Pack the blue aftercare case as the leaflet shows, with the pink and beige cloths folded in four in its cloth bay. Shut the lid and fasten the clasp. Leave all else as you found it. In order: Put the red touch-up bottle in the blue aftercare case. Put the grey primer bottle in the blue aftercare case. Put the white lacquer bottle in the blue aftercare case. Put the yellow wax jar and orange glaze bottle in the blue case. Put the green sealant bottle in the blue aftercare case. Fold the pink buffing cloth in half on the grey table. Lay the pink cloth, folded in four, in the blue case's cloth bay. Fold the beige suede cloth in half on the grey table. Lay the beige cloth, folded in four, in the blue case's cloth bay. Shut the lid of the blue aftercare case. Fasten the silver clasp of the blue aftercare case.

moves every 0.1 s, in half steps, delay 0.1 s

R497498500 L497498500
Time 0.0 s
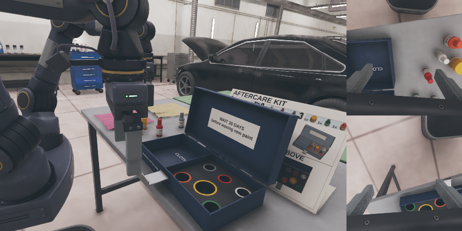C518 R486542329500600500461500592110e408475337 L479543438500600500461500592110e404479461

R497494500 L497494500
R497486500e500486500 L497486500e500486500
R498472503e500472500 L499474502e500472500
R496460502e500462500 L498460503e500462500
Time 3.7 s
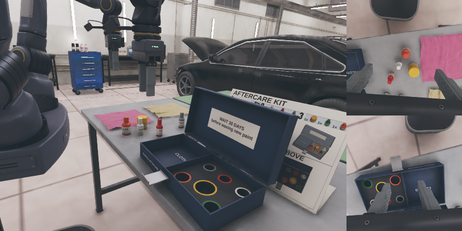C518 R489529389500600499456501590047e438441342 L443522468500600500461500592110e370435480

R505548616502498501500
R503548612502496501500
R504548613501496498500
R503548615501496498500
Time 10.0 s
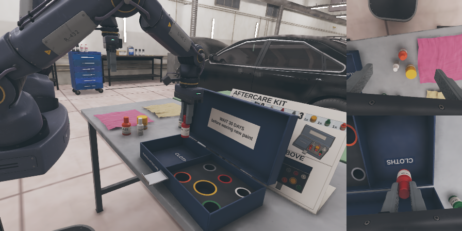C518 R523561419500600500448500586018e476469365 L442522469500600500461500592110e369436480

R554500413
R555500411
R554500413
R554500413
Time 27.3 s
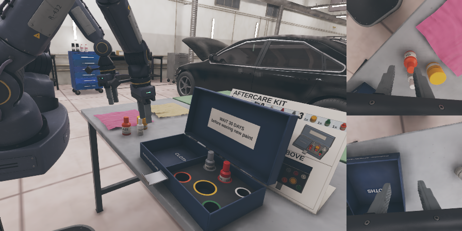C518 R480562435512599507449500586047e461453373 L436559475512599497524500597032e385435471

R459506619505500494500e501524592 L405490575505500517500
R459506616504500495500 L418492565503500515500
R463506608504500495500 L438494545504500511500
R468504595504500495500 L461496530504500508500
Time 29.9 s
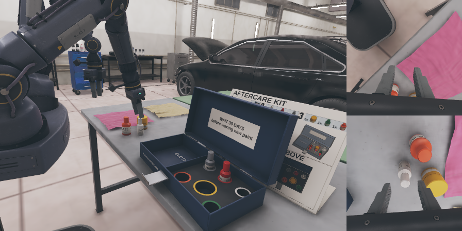C518 R470576472518598510449500586047e460469407 L416557491500600500524500597032e372435478

R504530501
R503520500
R501510498
hold
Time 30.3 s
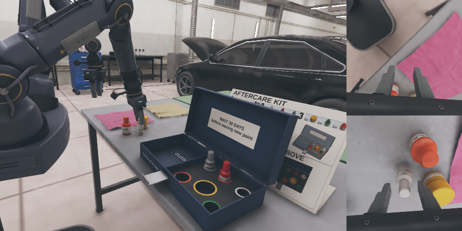C518 R471582473517598511449500586047e461472409 L416557491500600500524500597032e372435478

hold
R498498499500500500460
R498498499500500500460
R500498497500500500460
R500498497
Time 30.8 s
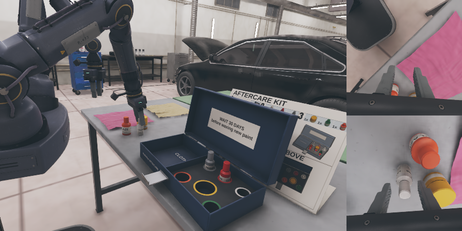C518 R471582473517598511449500586041e461472409 L416557491500600500524500597032e372435478

R500498497500500500460
hold
hold
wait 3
R498486499
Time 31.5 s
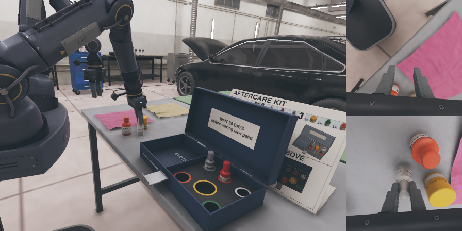C518 R471582473517598510449500586018e461472409 L416557491500600500524500597032e372435478

R500470497
R505452491
R512442482
R524444463
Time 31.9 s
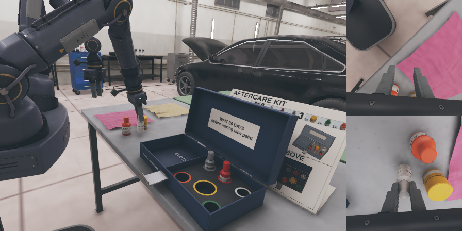C518 R472574472518598511449500586018e461467404 L416557491500600500524500597032e372435478

R539454444 L500498497
R553470427
R562480416
R567484410e522486421
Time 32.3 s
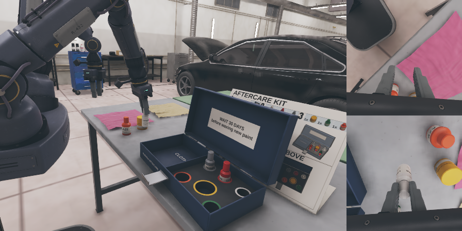C518 R482566459517598511449500586018e464460389 L416557490500600500524500597032e372435478

R565484411e519490421
R565484411e513492423
R565484411e509494425
R564484410e506496428
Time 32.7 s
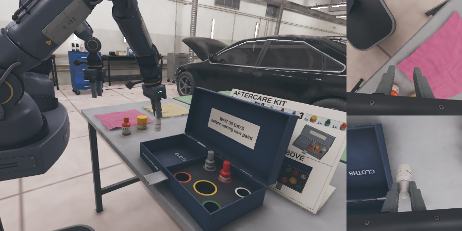C518 R496563440517598511449499586018e467458372 L416557490500600500524500597032e372435478

R567484410
R564486413
R565484411
R564484413
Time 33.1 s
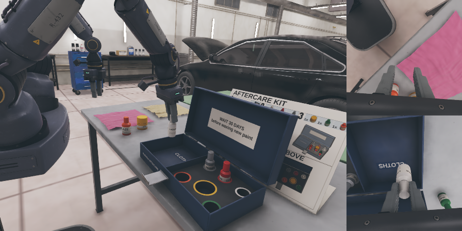C518 R511560420517598511449500586018e467458357 L416557490500600500524500597032e372435478

R565484411
R564484413
R565484411e504516450
R564484413
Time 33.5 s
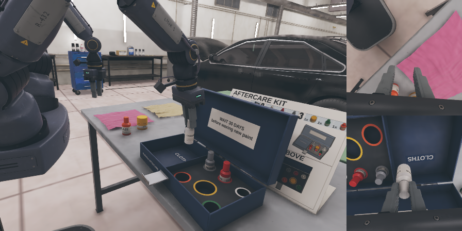C518 R526556401517598511449500586017e467460346 L416557490500600500524500597032e372435478

R564486413
R564490416
R566496417
R568508424
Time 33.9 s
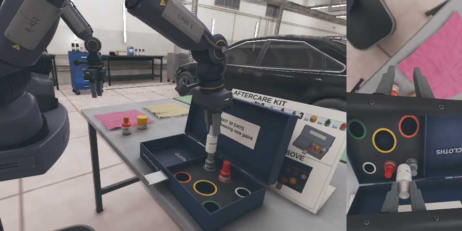C518 R541554382517598511449500586017e469465339 L416557490500600500524500597032e372435478

R568522431
R559538445
R545548459500500497500
R529552477
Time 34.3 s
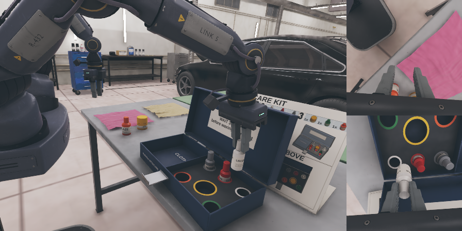C518 R555561368517598511449499586017e476477337 L417557490500600500524500597032e372435478

R513550487
R504536495
R500520500e507518495
R496510502
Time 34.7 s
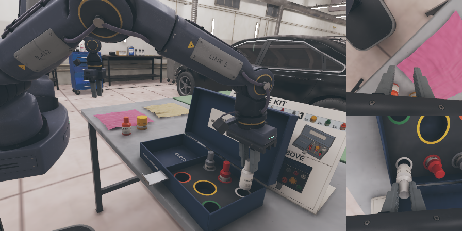C518 R558570365518598511449500586017e479482336 L417557490500600500524500597032e372435478

hold
hold
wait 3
R499496502
R498496503
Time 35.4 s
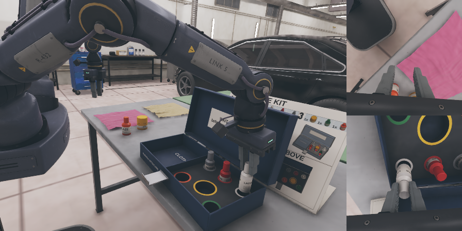C518 R558571366518598511449500586017e479483336 L416557490500600500524500597032e372435478

hold
hold
hold
R497502500
R496508499
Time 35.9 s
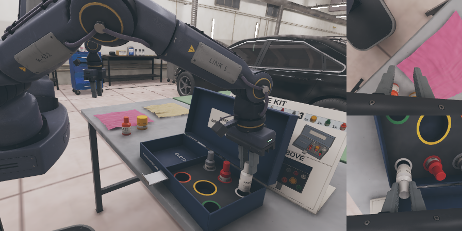C518 R558571366518598511449500586017e479483336 L416557490500600500524500597032e372435478

R496518499
R497526500
R497530500
R498528499
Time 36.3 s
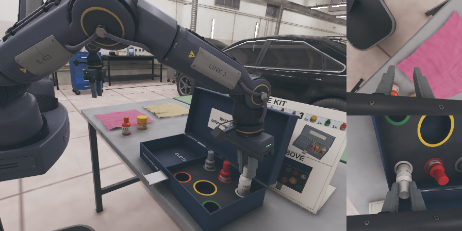C518 R557576366518598511449500586017e480485336 L416557490500600500524500597032e372435478

R498518499
R497510500
hold
R497500500
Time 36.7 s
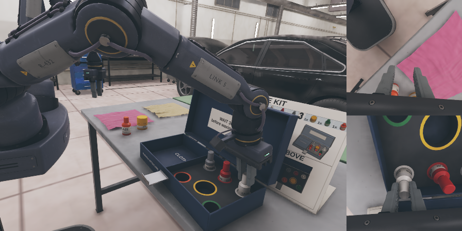C518 R557580366518598511449500586017e481487336 L416557490500600500524500597032e372435478

hold
hold
R499498502500500500514
hold
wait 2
